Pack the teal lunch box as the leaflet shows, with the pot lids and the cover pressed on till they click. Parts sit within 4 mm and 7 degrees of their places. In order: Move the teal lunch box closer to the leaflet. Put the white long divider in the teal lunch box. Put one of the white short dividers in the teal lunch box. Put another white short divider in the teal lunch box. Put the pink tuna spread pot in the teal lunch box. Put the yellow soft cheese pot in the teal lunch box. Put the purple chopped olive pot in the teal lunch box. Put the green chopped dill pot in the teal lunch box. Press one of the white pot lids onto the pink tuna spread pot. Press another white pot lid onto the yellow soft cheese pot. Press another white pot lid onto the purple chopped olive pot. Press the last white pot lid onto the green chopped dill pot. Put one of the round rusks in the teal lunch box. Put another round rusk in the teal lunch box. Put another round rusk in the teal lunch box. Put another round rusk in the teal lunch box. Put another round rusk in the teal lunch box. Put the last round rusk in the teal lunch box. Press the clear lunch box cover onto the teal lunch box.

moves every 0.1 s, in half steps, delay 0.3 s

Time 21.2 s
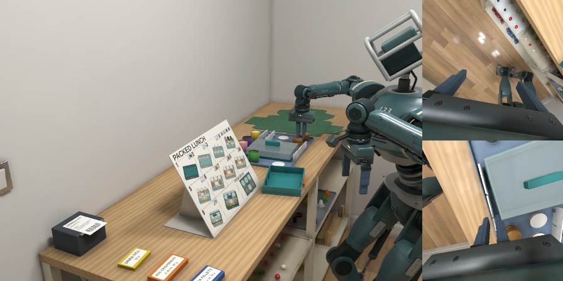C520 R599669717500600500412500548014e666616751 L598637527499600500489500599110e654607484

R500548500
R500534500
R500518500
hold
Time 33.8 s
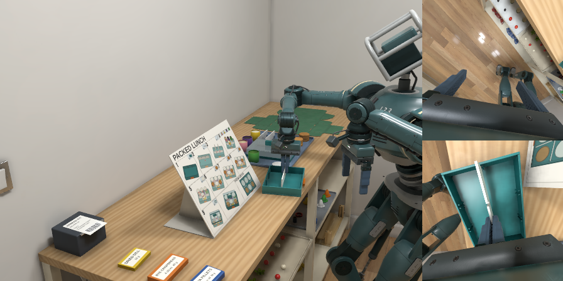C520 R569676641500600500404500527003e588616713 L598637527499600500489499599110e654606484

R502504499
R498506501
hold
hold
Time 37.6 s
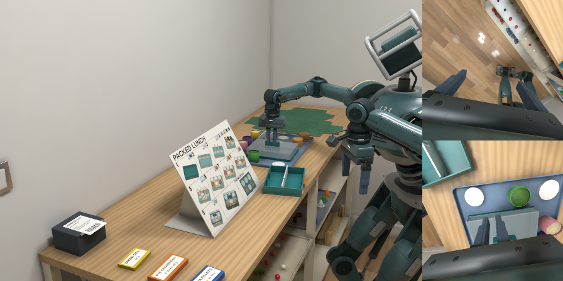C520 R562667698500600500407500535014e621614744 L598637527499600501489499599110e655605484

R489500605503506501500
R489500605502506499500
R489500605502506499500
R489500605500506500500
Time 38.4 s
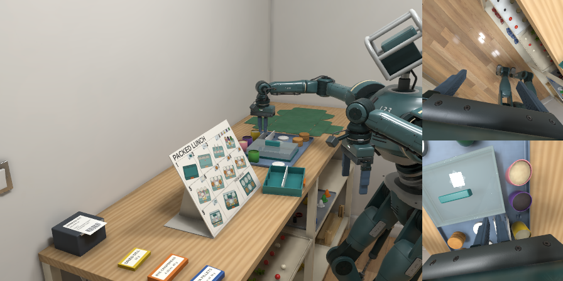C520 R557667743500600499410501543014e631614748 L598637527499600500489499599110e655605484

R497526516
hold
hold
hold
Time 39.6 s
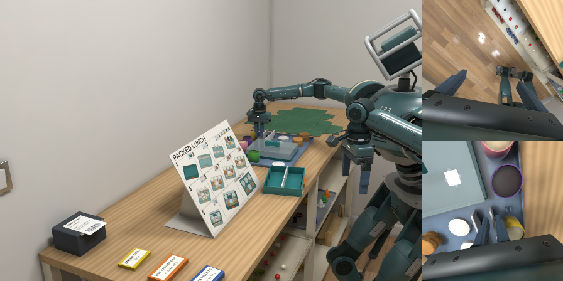C520 R554679759500600500411500545014e628617747 L598637527499600500489499599110e655605484

hold
R500498500500498500486
hold
hold
hold
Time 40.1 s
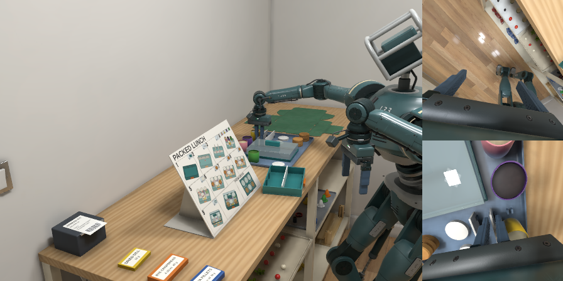C520 R554683759500600500411500545014e627618747 L598637527499600500489499599110e655605484

hold
hold
hold
hold
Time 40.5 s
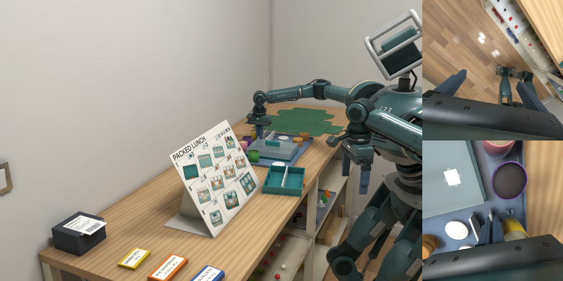C520 R554683759500600500410500544003e627617747 L598637527499600500489499599110e655605484

R500482500
R500462500
R500438500
R499422496500502500500
R499416481499508498500
R500426460499514498500
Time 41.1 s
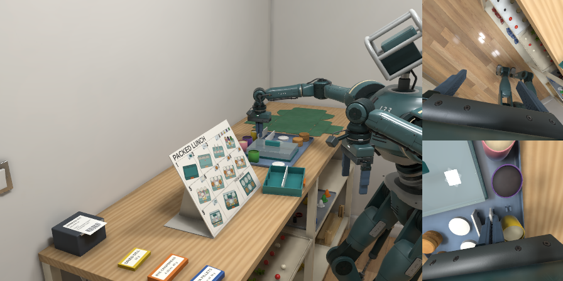C520 R555677759500600500410500544003e628617747 L598637527499600500489499599110e654605484

R500456427500522500500
R499484402500532500500
R499500389500536500500
R499502385500536500500
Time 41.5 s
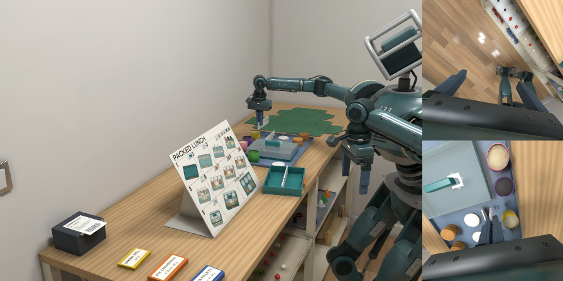C520 R554662755500600500413500549003e628614747 L598637527499600500489500599110e654605484

R500502387500536500500
R499500385500536500500e468496489
R499500385500536500500e462496484
R499500385498536501500e456498480
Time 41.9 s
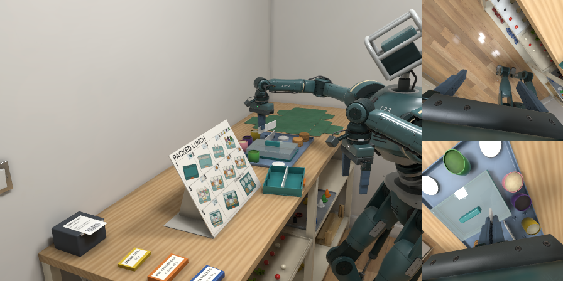C520 R555660729500600501430500571003e627614747 L598637527499600500489500599110e654605484

R499502385498538501500e450502476
R500500387498538501500e446500469
R500500387500538500500e442500464
R500500387500536500500e439500457
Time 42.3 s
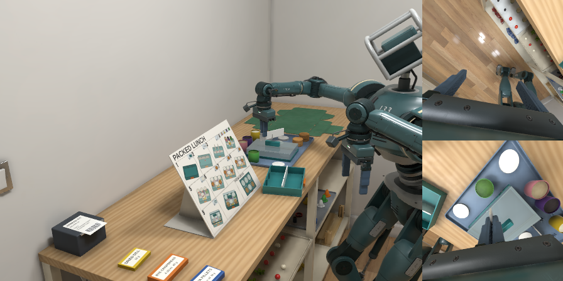C520 R555661705501600500451500587003e619614743 L598637527499600500489500599110e655605484

R500500387498536501500e438500451
R499500385498536501500e436500445
R500500387498536501500e438498438
R500500387498536501500e440498433
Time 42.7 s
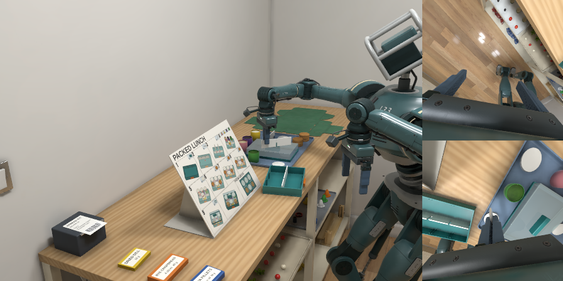C520 R555661683502600501473500596003e607614735 L598637527499600500489500599110e654605484

R500500387498538501500e446494424
R502502386500536500500e445500418
R502514399500532500500e456506425
R500532416498528501500
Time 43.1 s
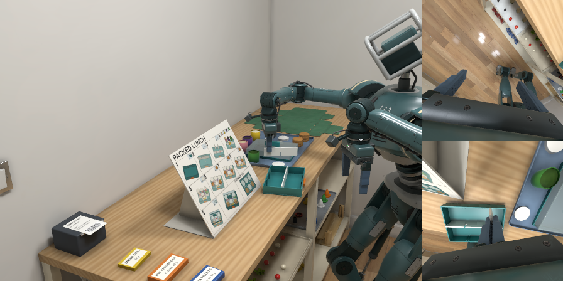C520 R555661659502600499500501600003e594614722 L598636527499600500489500599110e655605484

R499548451498516501500
R500554483
R501536497
R501512502
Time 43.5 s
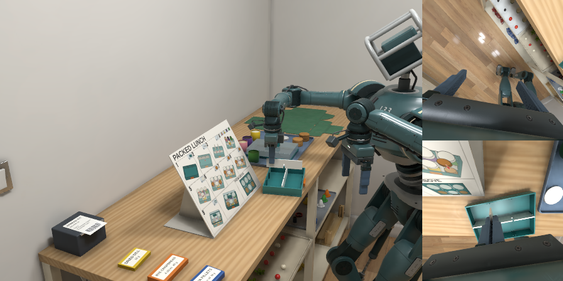C520 R555665636502600499526500597003e584615706 L598637527499600500489500599110e654605484

hold
hold
R499512498499500498500
R497522499498500494500
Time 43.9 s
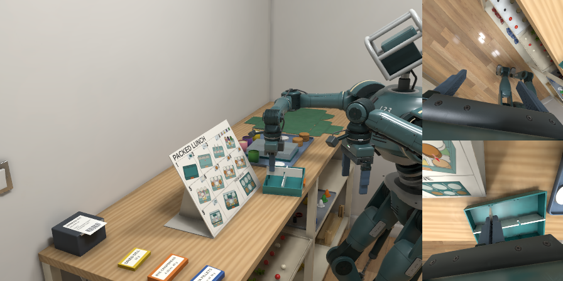C520 R555671635502600499526501596003e583618704 L598637527499600500489499599110e654605484

R500522500499500492500
R502514499
R500508500
R498504501501500502500
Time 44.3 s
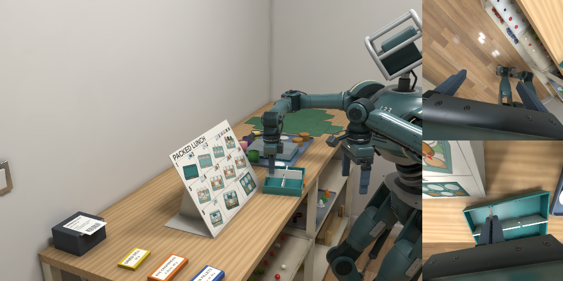C520 R555674635504600498526501596003e583620704 L598637527499600500489499599110e655605484

R498502501500500504500
R500500500500500506500
R500502500
R502504499501500502500
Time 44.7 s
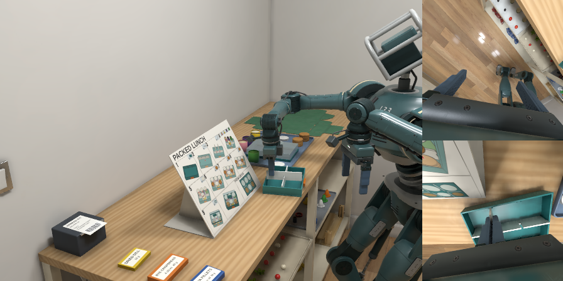C520 R555676635505600499526500597003e583621703 L598637527499600500489499599110e655605484

R503504501
R501502504
R501500502
R499500498
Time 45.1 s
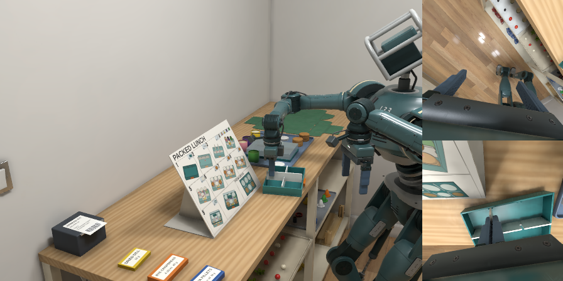C520 R555676635502600499526501596003e583621704 L598637527499600500489499599110e655605484

R499500496
R498500494
R499502498
R501506502
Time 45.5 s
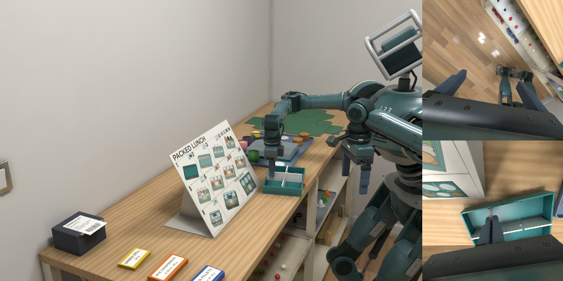C520 R555677635502600499526501596003e583621704 L598637527499600500489499599110e655605484

hold
hold
hold
R497502499500500500508
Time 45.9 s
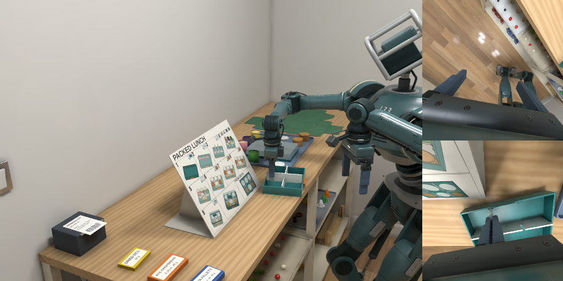C520 R555677635502600499526501596003e583621704 L598637527499600500489499599110e654605484

R497504497
R497506497
R497506499
R501506502
R502506506
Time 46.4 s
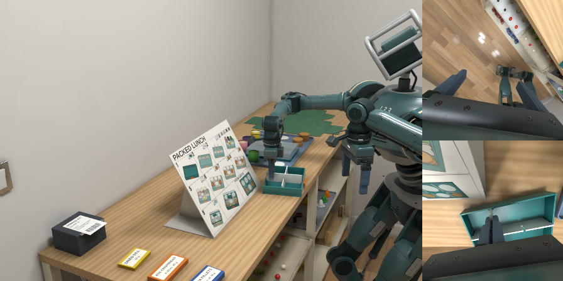C520 R555678635502600499526501596003e583622704 L598637527499600500489499599110e655605484

R501512504
R502516499
R501520497
R501516497
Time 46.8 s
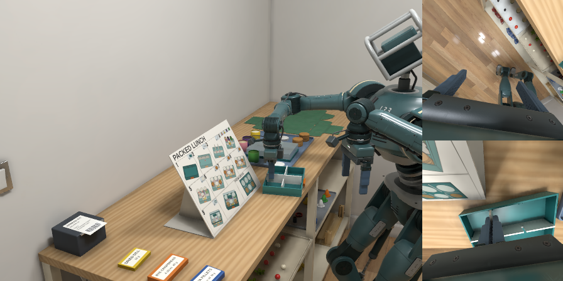C520 R555679635502600499526501596003e584622704 L598637527499600500489499599110e655605484

R500510500
hold
hold
R500502500500500500511
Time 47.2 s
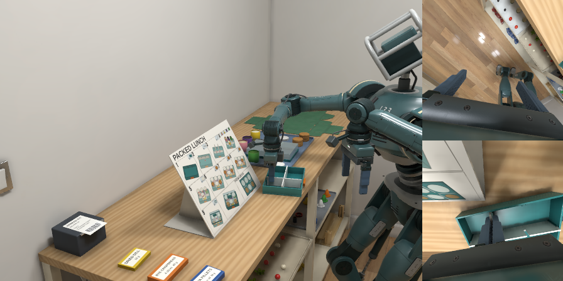C520 R555683635502600499526501596003e584624704 L598637527499600500489499599110e654605484

hold
hold
hold
R500488500
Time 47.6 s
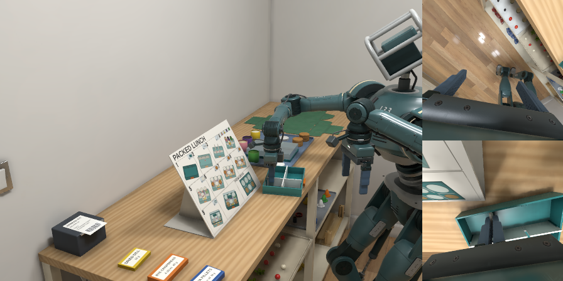C520 R555683635502600499526501596009e584624704 L598637527499600500489499599110e655605484

R500470500
R500446506
R501422515500498500500
R504428539500488500500
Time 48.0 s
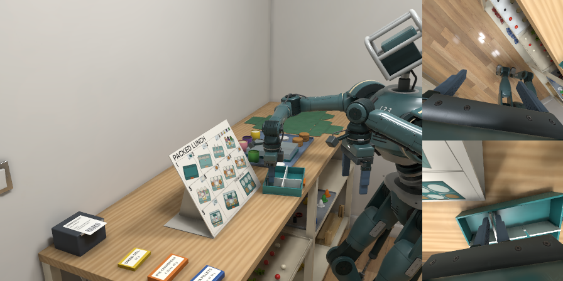C520 R555681635502600499526501596014e584624704 L598637527499600500489499599110e655605484

R508460576502474499500
R509488603502468499500
R509498614500466500500
R511500613500464500500
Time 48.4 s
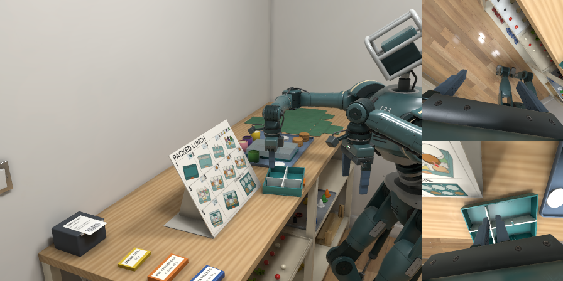C520 R555668641502600499520501598014e585617707 L598637527499600501489499599110e655605484

R511500613502464499500
R511500613502466499500
R511500613502466499500e570490561
R511500613502464499500
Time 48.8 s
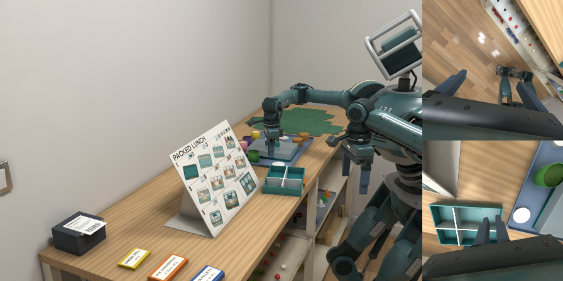C520 R558667665502600499494501600014e596617725 L598637527499600501489499599110e655605484

R511500613502464499500
R511502613502466499500
R511500613500464500500
R511500613499464498500
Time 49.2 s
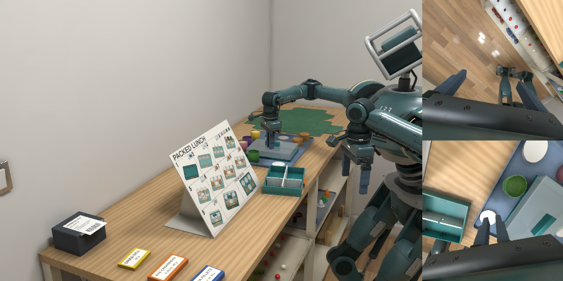C520 R560667689501600500469500595014e612615739 L598637527499600501489499599110e655605484

R513500613501464497500
R513500613502464499500
R513500613500466500500
R510500612500466500500
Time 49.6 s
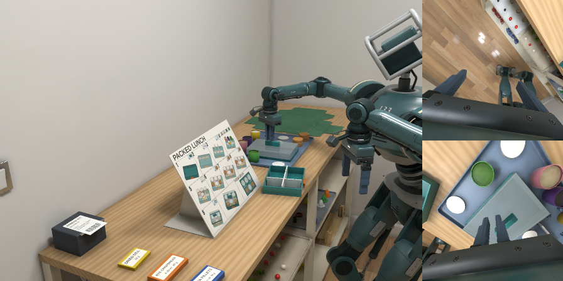C520 R562667713501600500445501584014e627615746 L598637527499600501489499599110e655605484

R510500610500464500500
R511500609500464500500
R512502611500464500500
R510514593500470500500
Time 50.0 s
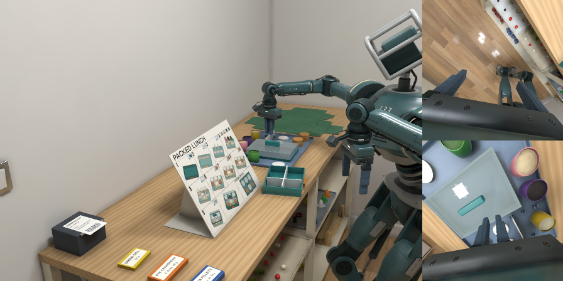C520 R564667737501600500426500567014e637614750 L598637527499600500489499599110e655605484

R506532560502480499500
R504534526
R501518508
hold
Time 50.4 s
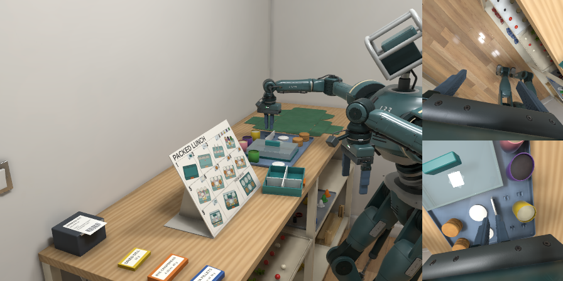C520 R567669759500600500412500548014e641614750 L598637527499600500489499599110e655605484

R500500500500500500500
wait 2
R500514500500498500500
R498530501
R498538501
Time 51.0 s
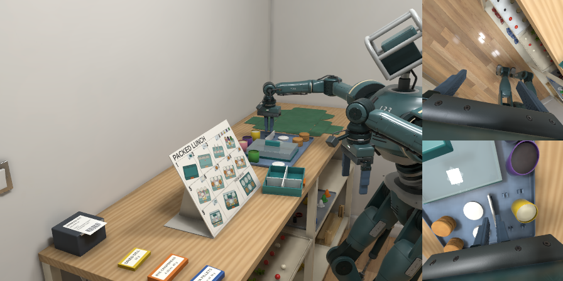C520 R567672761500600500411500546014e641614750 L598637527499600500489499599110e655605484

R498538501
R500532500
R500526500
R500514500
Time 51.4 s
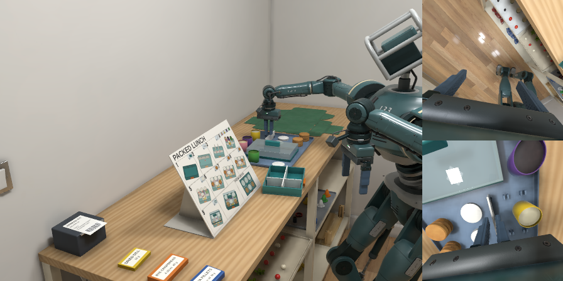C520 R567678761500600500411500545014e640615750 L598637527499600500489499599110e655605484

hold
hold
R500500500500500500486
hold
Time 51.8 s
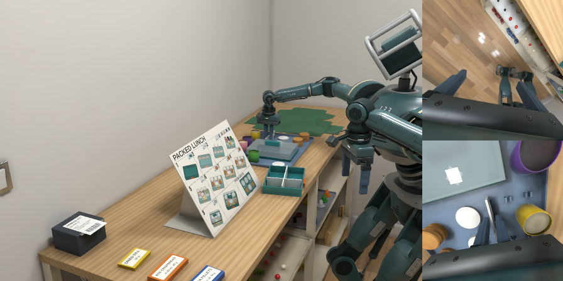C520 R567683761500600500411500545014e639615750 L598637527499600500489499599110e655605484

hold
hold
hold
hold
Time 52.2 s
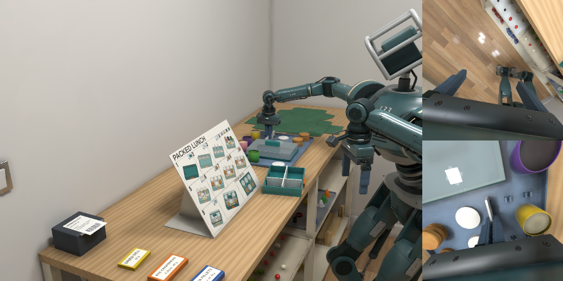C520 R567683761500600500411500545003e639615750 L598637527499600500489499599110e655605484

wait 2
R500482500
R500460500
R499434498
R500420496
R499418487500504500500
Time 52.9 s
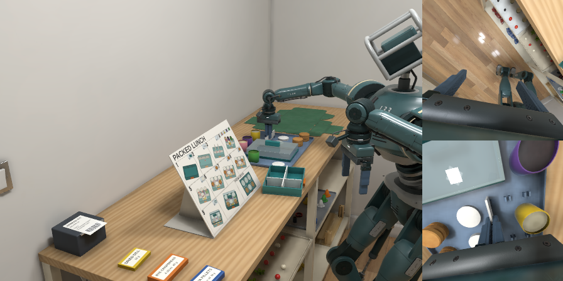C520 R567681761500600500411500545003e639615750 L598637527499600500489500599110e655605484

R499428470500512500500
R498456439500522500500
R498484411500532500500
R498498398500536500500
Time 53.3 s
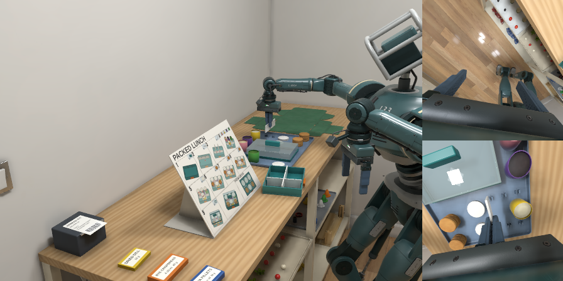C520 R566664759500600500412500547003e641614750 L598637527499600500489500599110e655605484

R499500396500536500500
R499500396500536500500
R498500394500538500500
R497500396500538500500e462498491 Le501500502
